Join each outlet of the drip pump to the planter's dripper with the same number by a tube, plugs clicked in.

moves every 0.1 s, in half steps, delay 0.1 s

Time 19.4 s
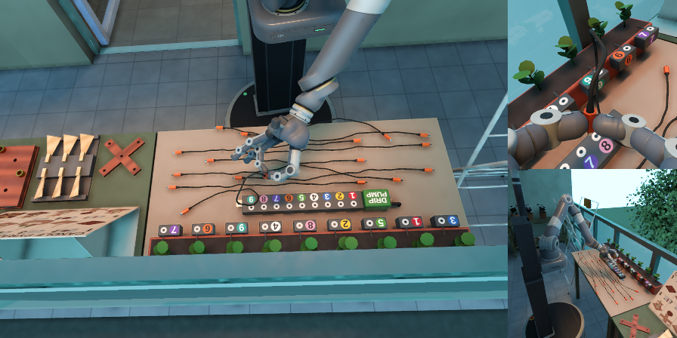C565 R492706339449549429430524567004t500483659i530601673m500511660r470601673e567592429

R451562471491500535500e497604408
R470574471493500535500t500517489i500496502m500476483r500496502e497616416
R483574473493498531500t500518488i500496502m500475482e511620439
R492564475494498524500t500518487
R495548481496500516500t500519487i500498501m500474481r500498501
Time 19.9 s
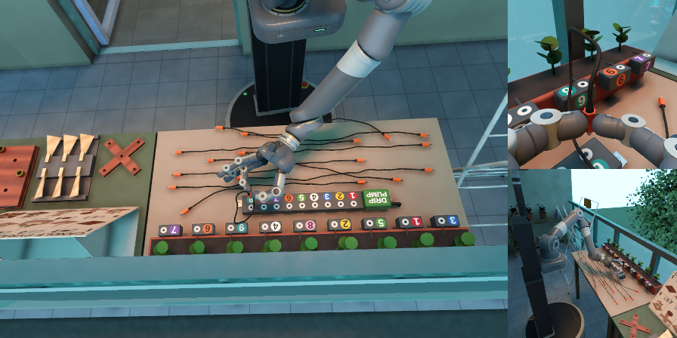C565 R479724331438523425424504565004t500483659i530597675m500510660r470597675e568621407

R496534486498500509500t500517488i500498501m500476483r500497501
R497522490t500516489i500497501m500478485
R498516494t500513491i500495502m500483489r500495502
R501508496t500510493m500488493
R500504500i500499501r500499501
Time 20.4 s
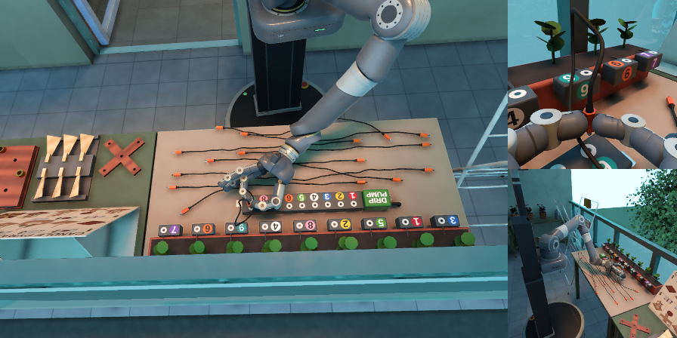C565 R479732328437517425424500565004t500483659i530593677m500510660r470593677e570636404

Rr500501500
hold
Ri500501499r500501499
hold
R496502499
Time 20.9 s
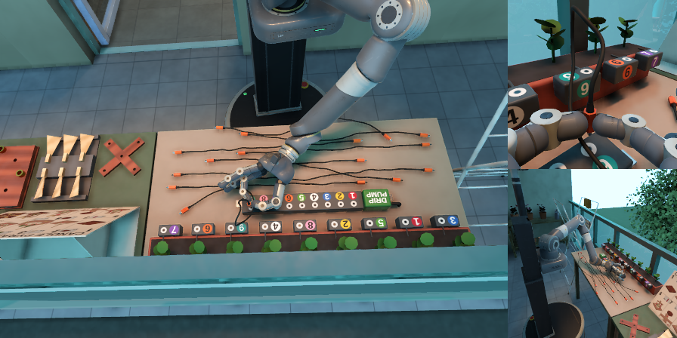C565 R479732328437518425424500564004t500483659i530593677m500511661r470593677e570636404

R490508501501500502500
R486514502
R490518501
R500522500502498499500
R510520499t500510495i500501500m500486492r500501500
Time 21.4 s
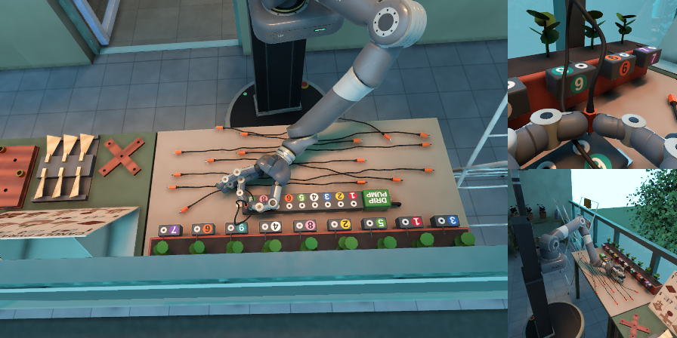C565 R476735328437517425423499564004t500483659i530594676m500511661r470594676e570640402

R520510497502500499500
R528506497t500511494m500484491
R532502496t500513492m500482488
R530498496t500511493i500499501m500484490r500499500
R522488496t500513492m500481488
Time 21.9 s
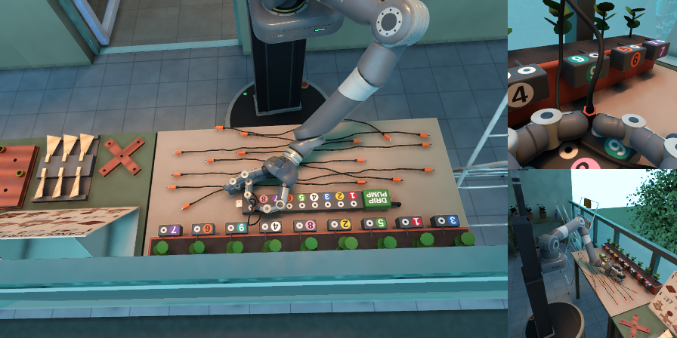C565 R483738327437518425423499564004t500483659i530595676m500510661r470595676e572641404

R510480497t500510494m500485492
R494480502
R480486503
R474492503
R476496502
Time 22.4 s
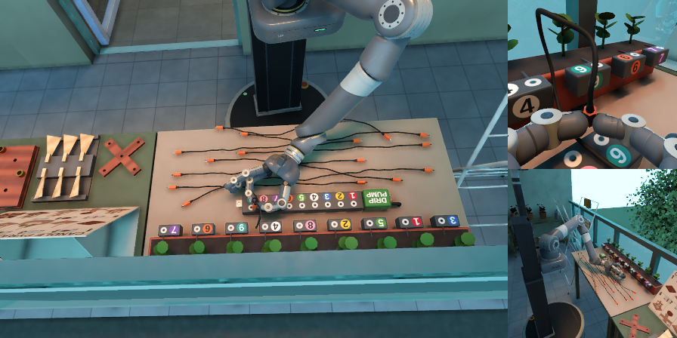C565 R482733327437519425423499564003t500483659i530594677m500510661r470594676e572637405

R480498503
R486500502
hold
R498500501
hold
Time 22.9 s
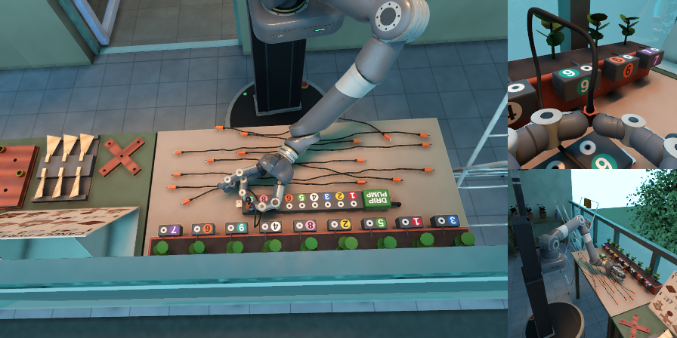C565 R478733328437519425423499564003t500483659i530594677m500510661r470594676e570637403

hold
R500500500502500499500
R500500500512500491500
R501502502522500482500
R501504502527500476500t500511493i500501499m500484490r500501500
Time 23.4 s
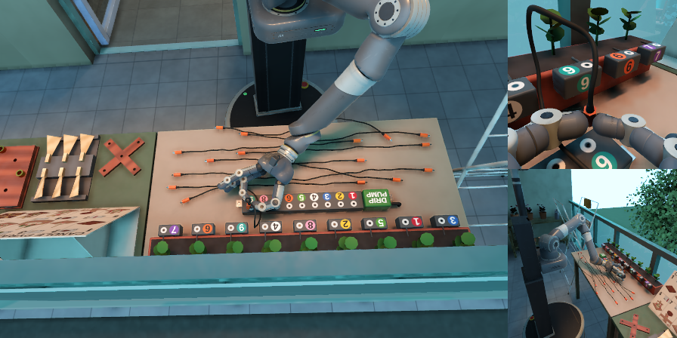C565 R479733328438526426423498564003t500483659i530594677m500510661r470594676e568633403

R501504502529500476500t500513492m500481488
R501502502529500476500t500515491m500479486
R501502502529500476500t500516490m500476484
R500502500529500476500t500518488m500474481
R500502500527500476500t500519487m500472479
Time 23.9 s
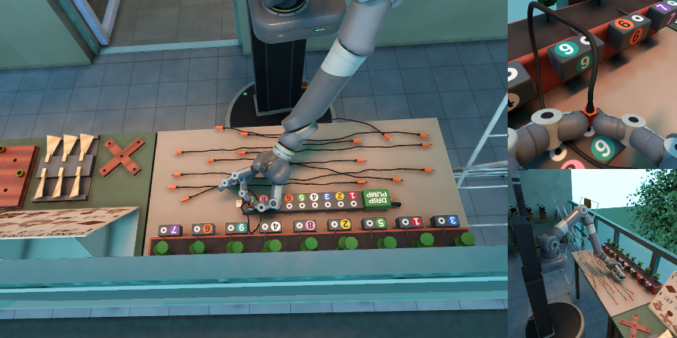C565 R479735329447557437423499564003t500484660i530595676m500510661r470595676e553610402

R500504500520500482500
R500504500513498488500
R500504500509498494500t500518487i500499501m500474481r500499500
Rt500515490i500497502m500479486r500497501
Rt500512492i500495502m500484490r500495502
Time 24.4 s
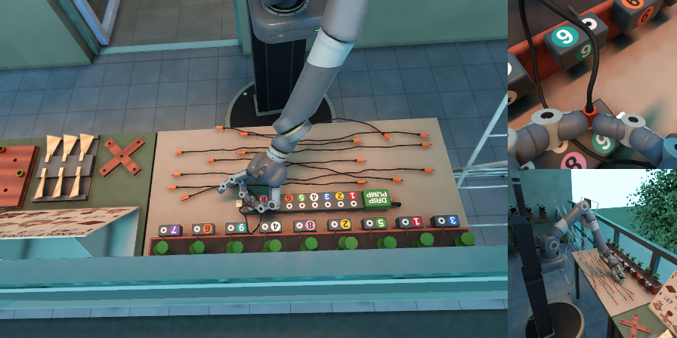C565 R479737329455572446422499563003t500483660i530595676m500510661r470594677e542601403

Rt500513491i500498501m500482488r500498501
Rt500515490i500500499m500479486r500501500
Rt500516489i500503499m500477484
Rt500518488m500475482r500502499
R500500500t500520486i500502499m500472480r500501499
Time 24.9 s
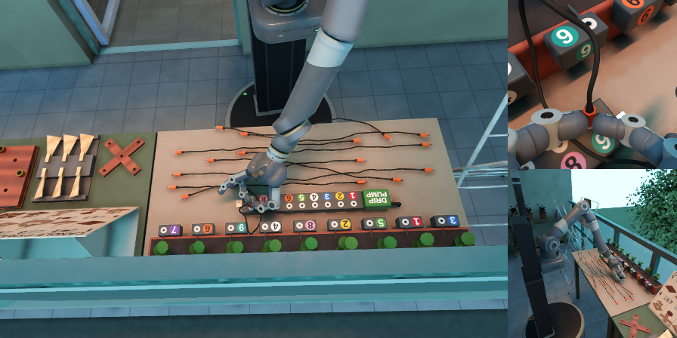C565 R479737329455572446422499563003t500483660i530593677m500510661r470593677e542601403

R500494500
R502488501t500518487m500475482
R507482502t500515490i500497501m500479486r500498501
R515480502499502498500t500511492i500495502m500485490r500496502
R534482504500504494500t500510493i500498501m500486492r500498501
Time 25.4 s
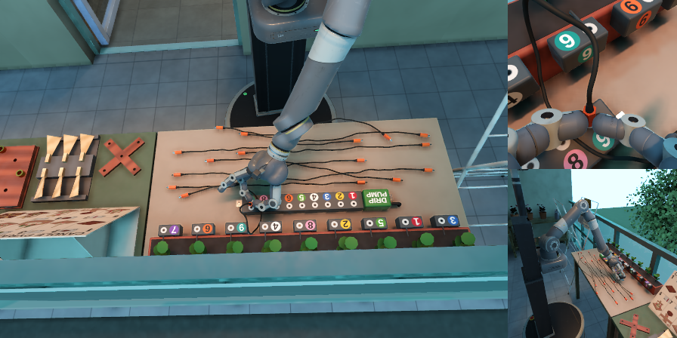C565 R480734329455572447423499563003t500483660i530593677m500510661r470593677e542599404

R553486507501506487500i500501500r500501500
R570492509501508481500i500503499
R583496509502510475500t500511492m500484490r500502499
R592498511503512472500t500513491i500502499m500482488r500502499
R596500512505512472500t500515490m500479486
